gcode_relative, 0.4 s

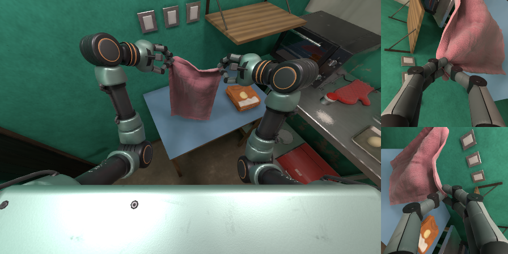R 544 -119 451, 75 50 -44, 56 -12 82, 0, tips 0 -7 146, 12 3 146, -12 2 147. L 587 83 451, 65 -55 -52, -56 12 -82, 0, tips 0 9 146, 12 -2 147, -12 -7 147. Base. Head 0 60. Camera 121 0 755, 50 0 -87, 0 -100 0

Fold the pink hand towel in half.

T1 G91 G1 X-0.7 Y-0.3 Z-29.6
T2 G91 G1 X0.4 Y-0.3 Z-29.5
